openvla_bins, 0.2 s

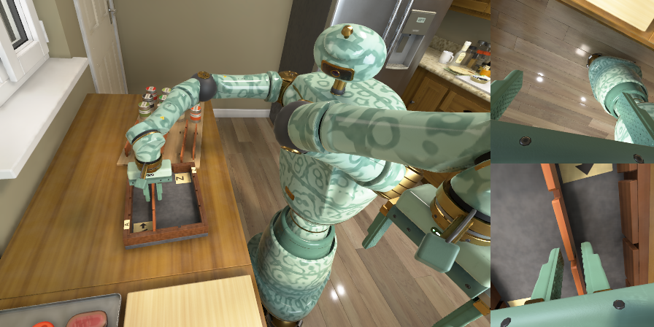R -275 97 786, -13 77 63, -95 8 -29, 22. L 213 153 351, -12 77 63, -40 -62 68, 110. Base. Camera 649, 13 -77 -63

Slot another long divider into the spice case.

130 115 118 128 128 128 52 128 128 128 128 128 128 255 128 128 128
